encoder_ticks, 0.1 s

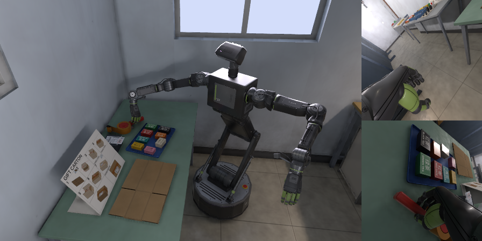R joints 21 66 -12 47 89 -80 -120, 375 -650 43, 15 -33 -93, 22 93 -29, 16, tips 17 30 124, 27 61 125, 5 61 124, -12 60 122, -28 60 109. L joints 57 97 -74 93 83 -36 16, 408 593 158, 1 1 -100, -97 -25 -1, 46, tips 15 -16 124, 21 -78 125, 4 -77 125, -13 -77 121, -27 -79 109. Torso joints 424. Base. Camera 1341 756 1177, -60 -56 -57, -67 74 -1
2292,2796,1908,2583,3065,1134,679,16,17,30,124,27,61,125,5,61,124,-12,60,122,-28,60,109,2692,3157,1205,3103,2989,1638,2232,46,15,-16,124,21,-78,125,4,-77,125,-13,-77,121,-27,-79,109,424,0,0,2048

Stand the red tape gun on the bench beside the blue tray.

2264,2809,1917,2616,3073,1136,722,1,21,73,100,19,36,114,5,51,120,-11,53,119,-28,60,109,2692,3158,1205,3103,2989,1638,2232,46,15,-16,124,21,-78,125,4,-78,125,-13,-77,121,-27,-79,109,424,0,0,2048
